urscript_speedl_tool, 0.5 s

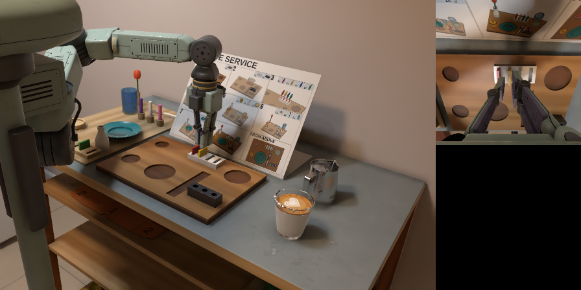R -17 466 1009, 0 100 0, 81 0 -58, 13. Base. Camera 546, 2 43 90, 100 -6 0

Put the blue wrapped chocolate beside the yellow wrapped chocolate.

speedl(in_tool([-0.098, -0.202, -0.064, 0.00, 0.01, 0.00]), a=5)
rq_move(221)
set_base([0.000, 0.000, 0.000])
